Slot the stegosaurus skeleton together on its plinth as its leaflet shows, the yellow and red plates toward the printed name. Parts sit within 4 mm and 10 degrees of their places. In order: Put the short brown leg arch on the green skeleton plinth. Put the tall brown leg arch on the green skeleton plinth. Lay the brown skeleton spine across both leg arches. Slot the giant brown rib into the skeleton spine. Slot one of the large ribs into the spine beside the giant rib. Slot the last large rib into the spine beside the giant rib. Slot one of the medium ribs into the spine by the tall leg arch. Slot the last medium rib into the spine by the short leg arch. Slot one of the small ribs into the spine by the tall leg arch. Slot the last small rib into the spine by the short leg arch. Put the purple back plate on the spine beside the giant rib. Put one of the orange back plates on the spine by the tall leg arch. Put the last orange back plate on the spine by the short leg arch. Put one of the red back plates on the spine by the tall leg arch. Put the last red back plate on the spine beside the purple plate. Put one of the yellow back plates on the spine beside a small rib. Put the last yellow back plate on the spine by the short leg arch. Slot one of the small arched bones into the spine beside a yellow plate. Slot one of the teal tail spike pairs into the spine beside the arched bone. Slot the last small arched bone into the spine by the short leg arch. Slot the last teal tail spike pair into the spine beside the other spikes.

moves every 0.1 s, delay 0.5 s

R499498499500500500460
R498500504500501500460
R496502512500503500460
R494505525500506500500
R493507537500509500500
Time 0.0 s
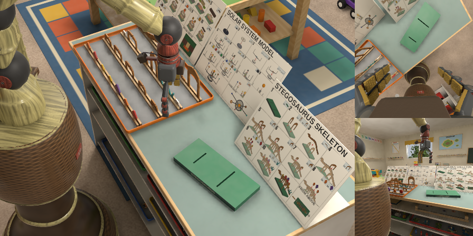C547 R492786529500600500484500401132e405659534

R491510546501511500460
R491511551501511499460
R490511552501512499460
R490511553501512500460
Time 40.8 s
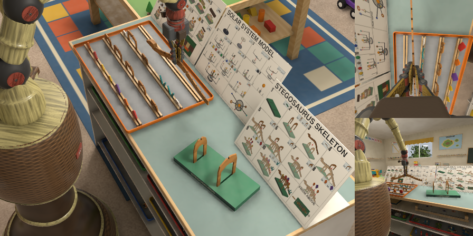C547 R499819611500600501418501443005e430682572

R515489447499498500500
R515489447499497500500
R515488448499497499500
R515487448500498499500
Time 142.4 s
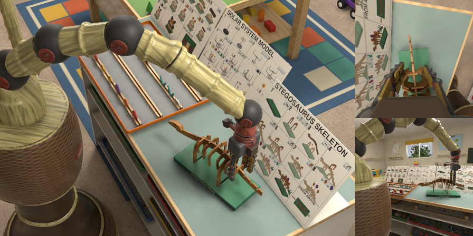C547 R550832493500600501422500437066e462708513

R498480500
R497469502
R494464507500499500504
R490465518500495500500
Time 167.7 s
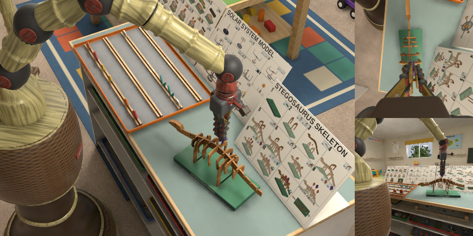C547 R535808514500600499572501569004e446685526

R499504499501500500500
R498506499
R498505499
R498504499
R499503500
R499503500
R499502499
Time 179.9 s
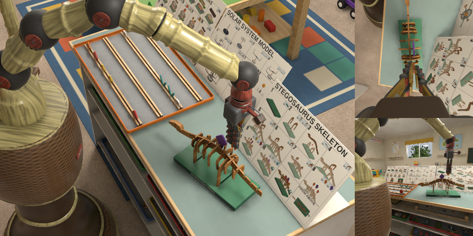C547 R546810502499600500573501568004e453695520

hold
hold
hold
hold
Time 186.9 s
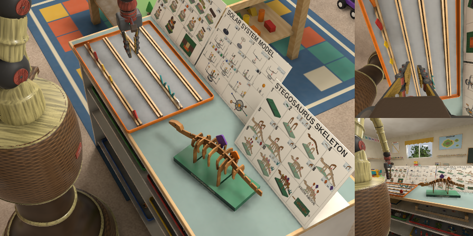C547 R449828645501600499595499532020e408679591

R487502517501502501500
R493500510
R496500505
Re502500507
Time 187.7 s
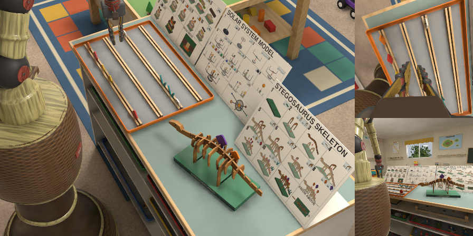C547 R434833668500600499597500525020e401686605

B500500510
B500500527
B500500545
B500500556
B500500560
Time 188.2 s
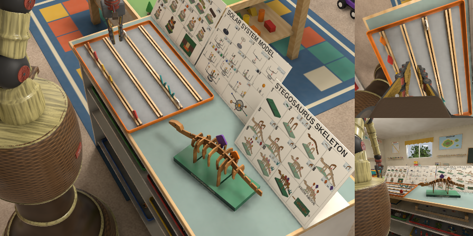C547 R433833669500600500597500525020e402686606

B500500556
B500500544
B500500526
R501499498501500500500
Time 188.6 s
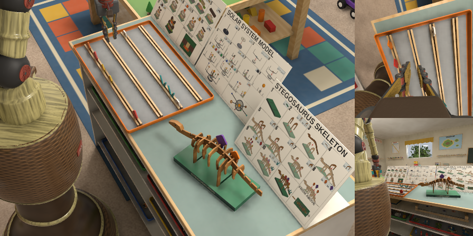C547 R418833677500600500593500536020e393686610

hold
R499498499
hold
hold
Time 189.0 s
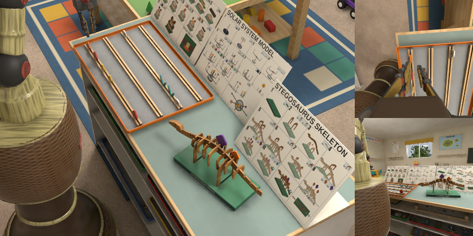C547 R400833683500600500588500547020e384686614

hold
hold
R500506499
R500514499
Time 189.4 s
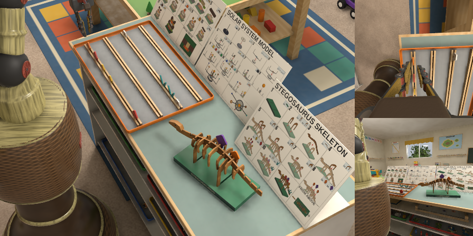C547 R399833683500600500588500548020e384686614

R499518499
R499514499
R499510498
R500505499
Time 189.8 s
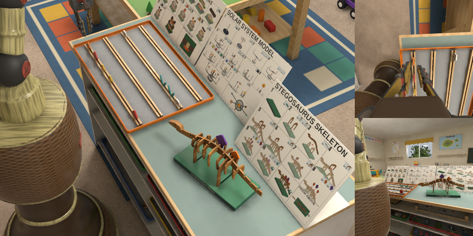C547 R399833683500600501588499548020e384687615

hold
hold
hold
hold
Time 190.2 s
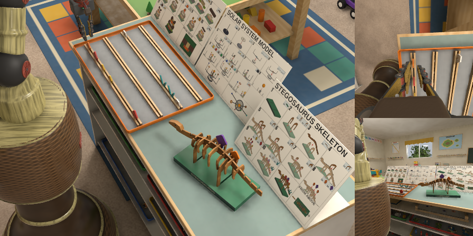C547 R399841683500600500588500548020e385691618

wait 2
R498502498
R497506497500501500500
R498511498
R499514499
R499515498
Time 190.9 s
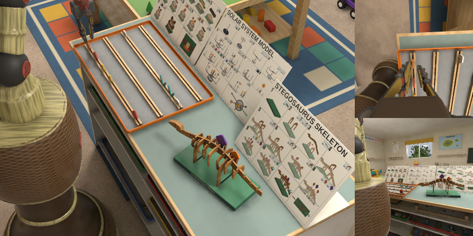C547 R400842683500600500588500548020e385691618

R499512498
R499509498
R499506499
hold
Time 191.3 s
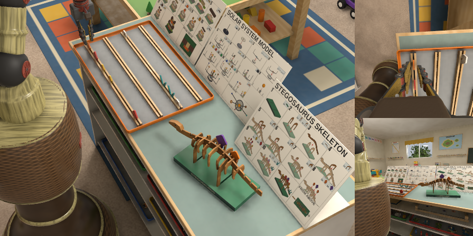C547 R399846683500600500588500547020e385694620

hold
R500498499500500500480
hold
hold
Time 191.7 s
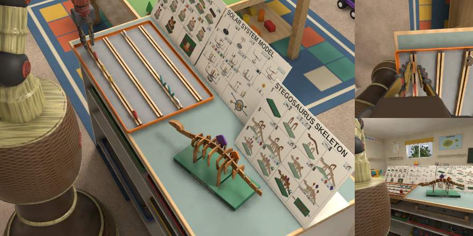C547 R399852683500600500588500547020e386697622

hold
hold
hold
R499498499
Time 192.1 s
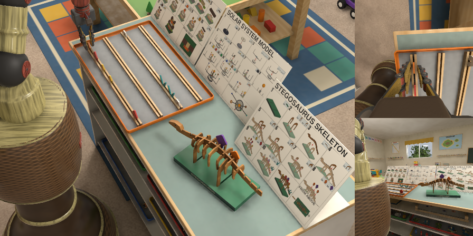C547 R399852683500600500588500547020e386698622

hold
hold
hold
hold
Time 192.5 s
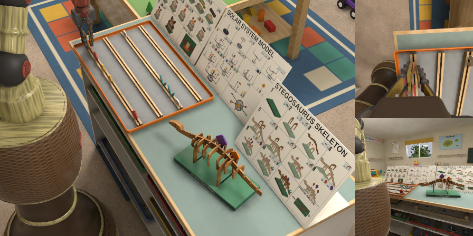C547 R399852683500600500588500547005e386698622

hold
R499489499
R500479498
R504468494
R509465486500499500500
R517466476
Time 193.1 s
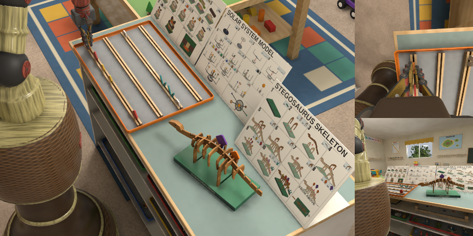C547 R399852683500600500588500547004e386698622

R525472465499498500500
R531480458
R534485456499498500500
R534489455499498500500
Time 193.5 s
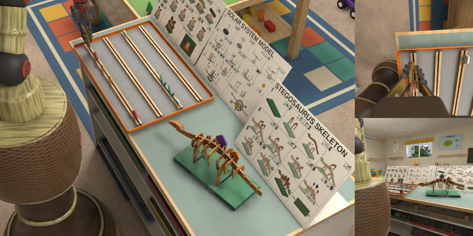C547 R401841680500600501588499548004e386689616

R534489455499498499500
R533490454499498499500
R533489454499498499500
R534489454499498499500
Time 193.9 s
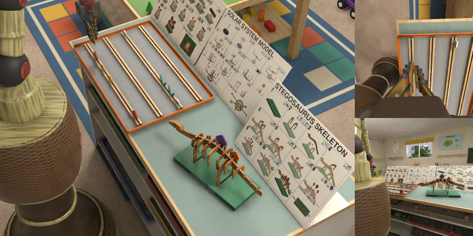C547 R414832664500600501587500550004e391680604

R534489454499498499500
R534490455499498500500
R534490455499497500500
R535490454
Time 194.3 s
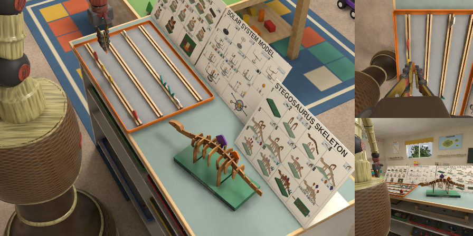C547 R428828646500600501585500552004e398674592

R535489454499498499500
R534489455498498499500
R534489455498498499500
R534490454499498499500
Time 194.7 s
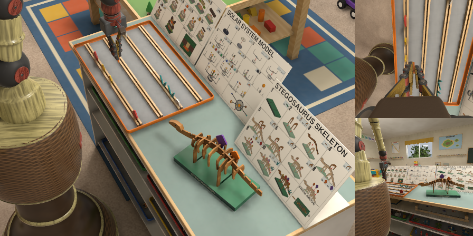C547 R441825629499600501584500555004e403670580

R534490454499498499500
R534490454499498499500
R534489454499498499500
R535489454499498499500
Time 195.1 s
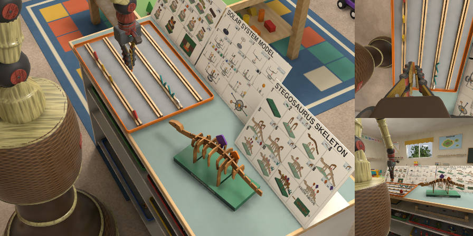C547 R456821611499600500582501557004e408668570

R535489454498497499500
R535490454
R535490455499498500500
R534490455499498500500
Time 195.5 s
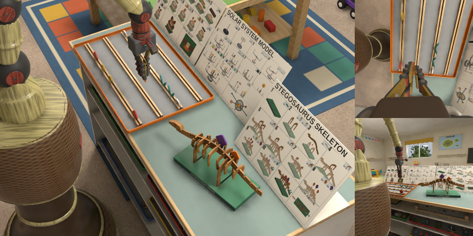C547 R470817592499600501580500560004e412667560

R535490454499498499500
R535490454499498499500
R534490454499498500500
R534490454499498500500
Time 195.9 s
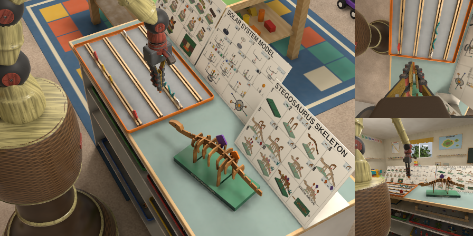C547 R485813573500600500578500562004e418668552

R535490454499498499500
R534490454499498499500
R533491456499498499500
R528496462499498499500
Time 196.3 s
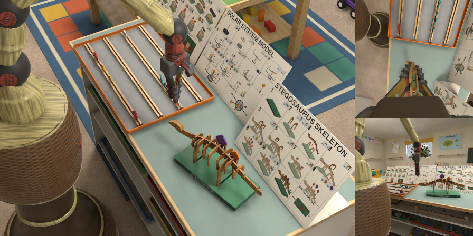C547 R502809552499600500576501565004e425670544

R521503470
R513509482
R506512492
R501511498
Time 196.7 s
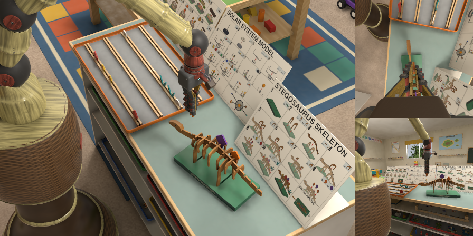C547 R515805536499600500574501567004e432674536

R499506499500499500500
hold
hold
R499499500
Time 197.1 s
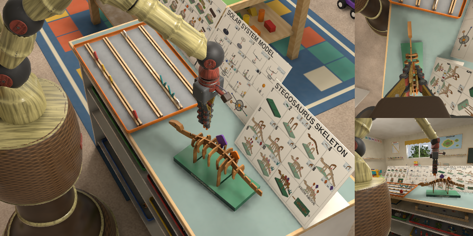C547 R523809525500600499573501568004e438679532

hold
hold
hold
hold
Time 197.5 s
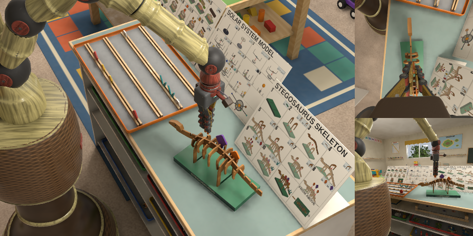C547 R523810525499600499573501569004e439680532

R499498501
hold
hold
hold
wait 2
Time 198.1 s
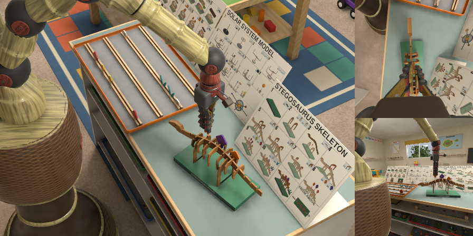C547 R523811525499600499573501569004e439680532

hold
R499506500
R500513500
R500514500
R500508500
R499504500
R498503500501500499500
R499503500
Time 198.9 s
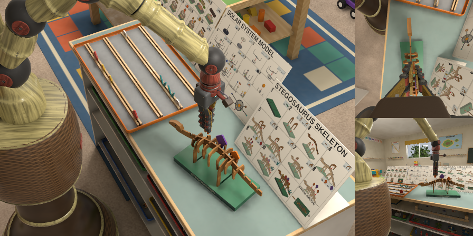C547 R523814525499600499573501569004e441681532

R499502500
R499501500
hold
hold
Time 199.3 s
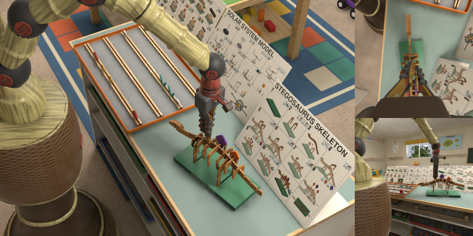C547 R524817525499600499573501569004e442683532

hold
hold
hold
hold
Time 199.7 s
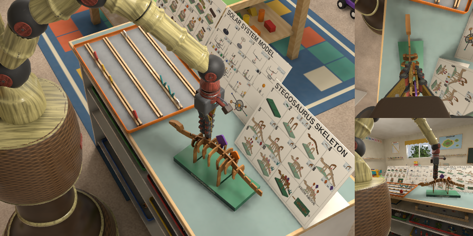C547 R524818525500600500573500569004e442683532

R499500500
R499501500
R499502500
R499501500500500500510
R499499500500500500507
R499498500
hold
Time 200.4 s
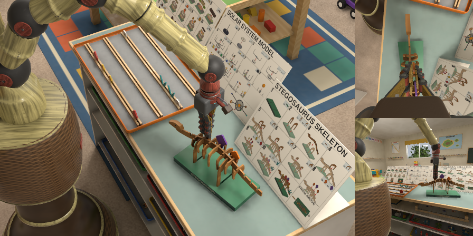C547 R524819525500600500573500569004e443683532

hold
hold
hold
hold
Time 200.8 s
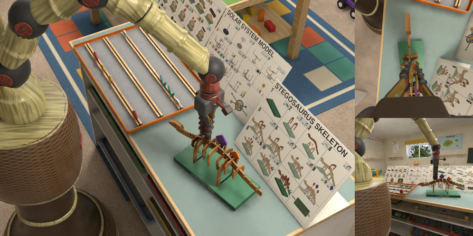C547 R524819525500600500573500569004e443684532

R499489500
R498480500500500500507
R497471502
R492471505500501500500
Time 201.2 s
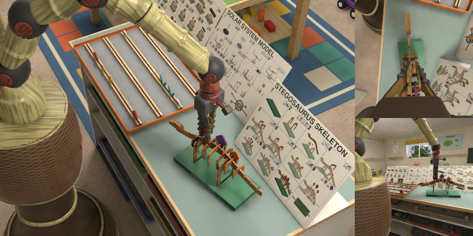C547 R524819525500600500573500569013e443684532

R485480511500502500500
R476494518500503500500
R467507526500503500500
R461514531500504500500
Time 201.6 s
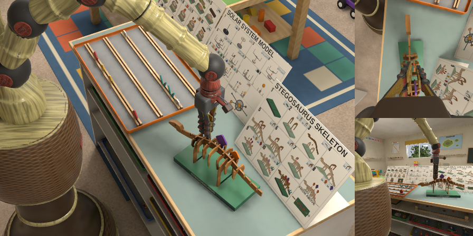C547 R523813525500600500573500569013e440680532

R457517533500505501500
R456517533500505501500
R457517533501504500500
R457517532501504500500
